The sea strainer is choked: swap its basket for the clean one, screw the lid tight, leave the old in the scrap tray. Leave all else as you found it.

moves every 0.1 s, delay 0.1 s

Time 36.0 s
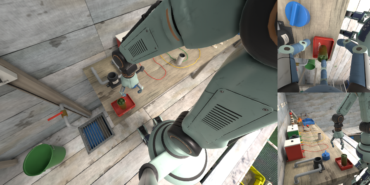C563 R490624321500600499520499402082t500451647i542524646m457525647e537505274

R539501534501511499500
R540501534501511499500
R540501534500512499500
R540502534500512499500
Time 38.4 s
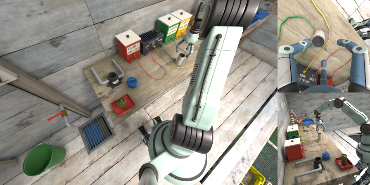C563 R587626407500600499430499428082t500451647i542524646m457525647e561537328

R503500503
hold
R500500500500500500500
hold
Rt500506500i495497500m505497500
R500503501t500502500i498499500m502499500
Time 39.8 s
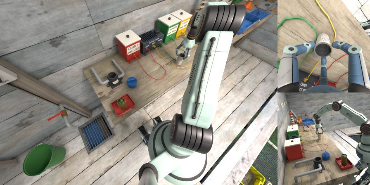C563 R588638410500600500430500429048t500466646i527516645m473516645e562544333

Rt500496501i506504502m494504502
Ri504502501
Rm499501500
R500500500t500505500i496497500m505497500
hold
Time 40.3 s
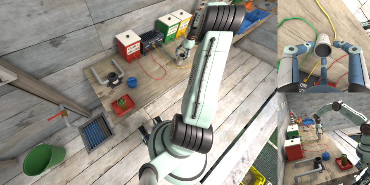C563 R588639410500600500430500429059t500463647i532519647m468519647e562544333

Rt500505500
Rt500505500i496498500m505497500
Rt500505500i496498500m505497500
Rt500501500i499500500m501499500
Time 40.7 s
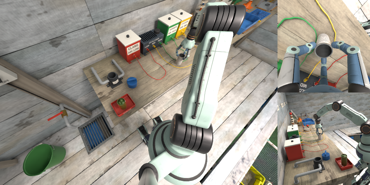C563 R588638410500600500430500429048t500468647i528516647m473516648e562544333

Rt500506497i492495497m509495496
Rt500513495i484491493m517490492
R500500500t500518493i479488490m522487489
R500495500t500517494m521488490
R500488500m520488491
R500474500
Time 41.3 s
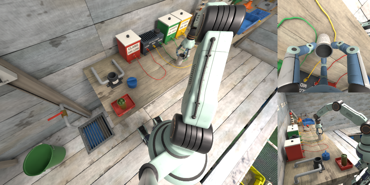C563 R587637410500600500430500429045t500470646i527515646m474515646e562543332

R498461500
R492454497500498500500
R484453494500496500500
R472461490500493500500
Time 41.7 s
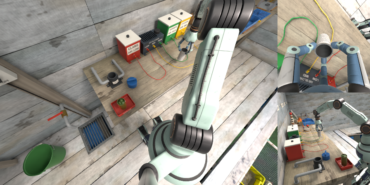C563 R585620409500600500431501427045t500470646i527515646m474515646e559535327

R461472486499490500500
R454485483499489500500
R451494482499488501500
R450498481500487501500
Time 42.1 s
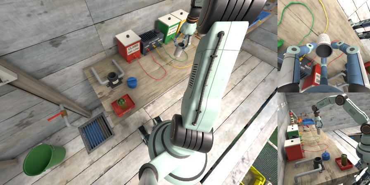C563 R567610402501600500443500418045t500470646i527515646m474515646e549526318

R450500482500487500500
R450500482499487500500
R450500482499487501500
R451500482500488501500
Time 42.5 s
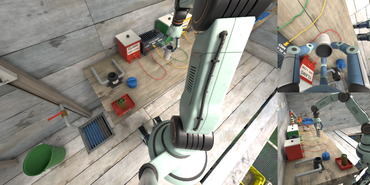C563 R545610394501600500460500408045t500470646i527515646m474515646e541520310

R450500482500488501500
R450499482500487500500
R450499482500487500500
R451500482499488501500
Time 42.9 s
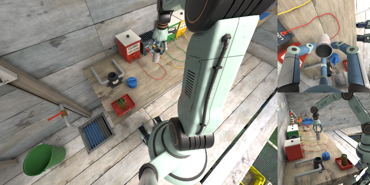C563 R523609385501600500479501402045t500470646i527515646m474515646e534516303

R450500481499488501500
R450500482500488501500
R450500482500487501500
R450500482500487500500
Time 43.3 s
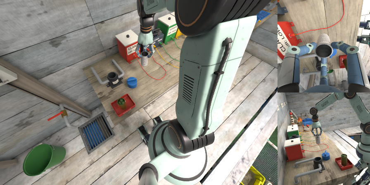C563 R501610376500600500497500400045t500470646i527515646m474515646e528515300

R450500482500488500500
R450500482499488501500
R450500482499487501500
R450500482500487501500
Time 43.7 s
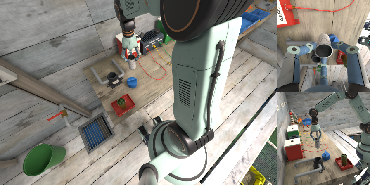C563 R479609368501600500517500401045t500470646i527515646m474515646e521517299

R450500482500488501500
R452500483500488501500
R455501484500489500500
R463504487499491500500
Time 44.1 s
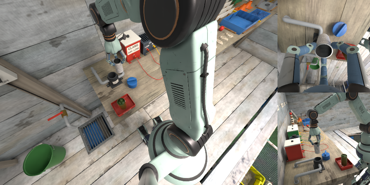C563 R457610359501600500535500406045t500470646i527515646m474515646e513520299

R472508490499493501500
R485508495500496501500
R495506498
hold
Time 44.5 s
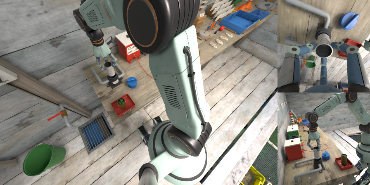C563 R447613355501600500544500410045t500470646i527515646m474515646e508523300

hold
hold
R501502500
R501505500
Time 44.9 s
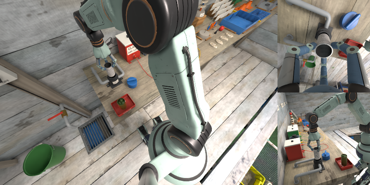C563 R447613355500600500543500410045t500470646i527515646m474515646e508523300

R500507500
R500509500
R500512500
R500514500
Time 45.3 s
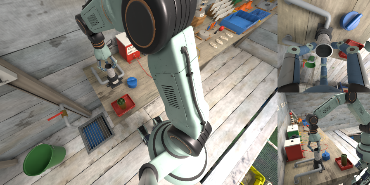C563 R447617355500600500543500410045t500470646i527515646m474515646e507524301

R500519500
R500524500
R500525500
R500524500i480490492
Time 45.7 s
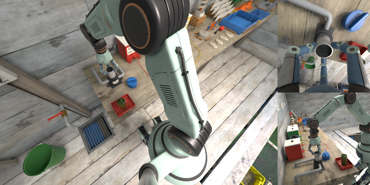C563 R447626355500600500543500410045t500470646i527515646m474515646e505527303

R500519500
R500513500
R500508500
R500505499
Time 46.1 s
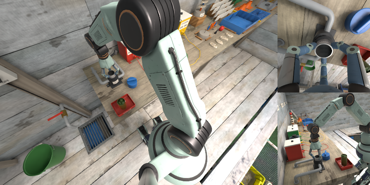C563 R447634355500600500543500410044t500470646i527515646m474515646e504529304

hold
R500503500
hold
hold
R500500500
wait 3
R500500500
hold
Rm521489491
hold
Rt500511496i485492495m515492494
R500502500t500503499i496498499m504497499
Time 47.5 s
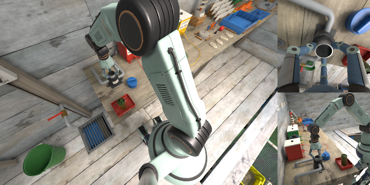C563 R447634355500600500543500410045t500470646i527515646m474516646e504528304

R500503499500501500500t500499500i501501500m499500500
R500502499t500497500i503502500m497501500
R500500500500501500500t500495500i504503500m495503500
R500495500500502500500t500481500i516509500m483510500
R501488500500502500500t500471500i524514500m475514500
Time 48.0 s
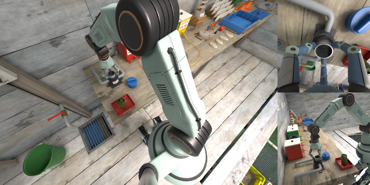C563 R447634355500600500542500409054t500465646i531518646m470517647e504528304

R505475499500503500500t500477500i520511500m480512500
R513467498500505500500
R530474495500506500500
R544487493500507500500
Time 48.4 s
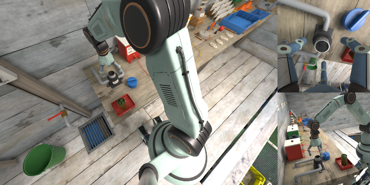C563 R452623355500600500536500407104t500439646i552530647m448530647e511522300

R551495492500507500500m499500500
R551501492499506500500
R547510492499505499500
R540519494500504499500
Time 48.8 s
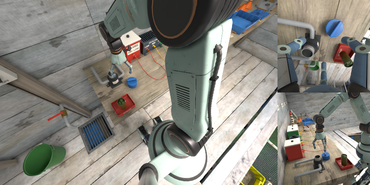C563 R474622352499600500527500404105t500439646i553530646m447530647e522514294

R525524496
R512525498500501499500
R504518499
R501509500
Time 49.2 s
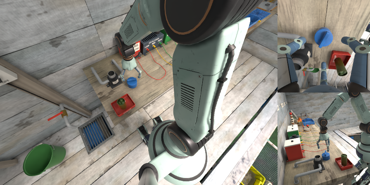C563 R483632350500600500524500403106t500439646i553530646m447530647e523515295

R500503500500500500500
hold
hold
R500504500t500506500i495498500m504498500
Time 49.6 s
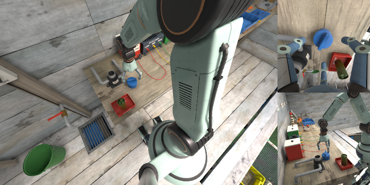C563 R483633350500600500524500403106t500439646i553530646m447530647e522515296

R500510500
R500520501i495497500m504498500
R499528502i496497500m504498500
R500531502i497498500m504498500
